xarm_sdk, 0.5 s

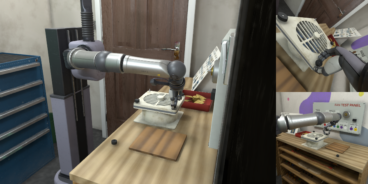R 595 -191 110, -1 0 -100, -10 100 0, 26, tips 13 20 104, 20 59 105, 5 59 105, -9 34 55. Base. Camera 778 -1035 463, -36 87 -33, 92 38 0
arm.set_servo_cartesian([594.7, -191.3, 110.1, 179.8, -0.3, -174.3])
arm.set_gripper_position(279)
arm.move_thumb(12.6, 19.7, 104.2)
arm.move_index(20.2, 58.8, 105.3)
arm.move_middle(5.4, 58.7, 105.1)
arm.move_ring(-8.5, 33.9, 55.1)
base.move(0.0, 0.0, 0.0)

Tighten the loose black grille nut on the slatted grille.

arm.set_servo_cartesian([594.6, -191.7, 109.7, 180.3, -0.2, -177.0])
arm.set_gripper_position(144)
arm.move_thumb(12.7, 26.1, 104.2)
arm.move_index(20.3, 50.5, 105.4)
arm.move_middle(5.4, 50.4, 105.1)
arm.move_ring(-8.5, 33.9, 54.5)
base.move(0.1, 0.2, 0.0)
